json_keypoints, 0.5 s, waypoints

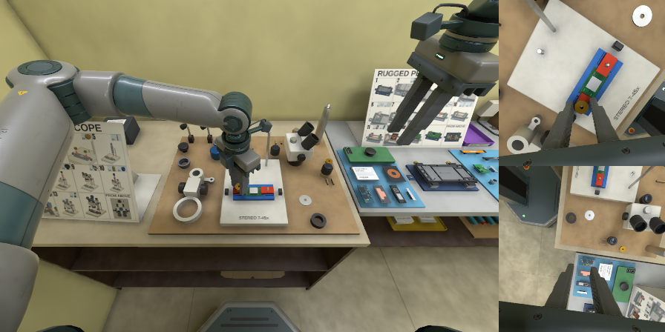R 467 -325 300, 0 0 -100, 100 0 0, 31. L 492 30 73, 0 0 -100, -76 -64 0, 32. Base. Head 0 48. Camera 134 -1 564, 67 0 -74, 0 -100 0
{"right": {"points": [467.0, -324.5, 420.1, 441.2, -325.0, 300.2, 492.6, -324.9, 300.1]}, "left": {"points": [492.5, 29.9, 193.2, 472.3, 13.4, 73.3, 511.9, 46.8, 73.2]}, "base": [0.0, 0.0, 0.000], "head": [0.001, 0.835]}

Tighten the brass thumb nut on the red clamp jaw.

{"right": {"points": [467.1, -324.4, 420.2, 441.3, -325.0, 300.2, 492.7, -324.9, 300.2]}, "left": {"points": [492.5, 29.8, 193.2, 501.3, 5.9, 73.1, 483.4, 54.5, 73.3]}, "base": [0.1, 0.0, 0.000], "head": [-0.002, 0.834]}
